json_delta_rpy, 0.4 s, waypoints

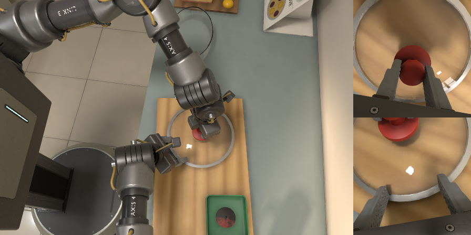R 502 89 37, 46 37 -81, 63 -78 0, 72. L 578 151 76, -1 0 -100, 46 -89 0, 32. Base. Camera 530 -146 909, -4 37 -93, 100 7 -1

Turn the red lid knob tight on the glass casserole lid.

{"right": {"position": {"x": 0.9, "y": -0.2, "z": -7.1}, "rotation": {"roll": -0.7, "pitch": 0.5, "yaw": 0.0}}, "left": {"position": {"x": 1.2, "y": 0.8, "z": -0.2}, "rotation": {"roll": -0.1, "pitch": -0.5, "yaw": -0.1}, "grip": 0.39}, "base": {"forward": 0.1, "left": 0.0, "turn_left": 0.0}}
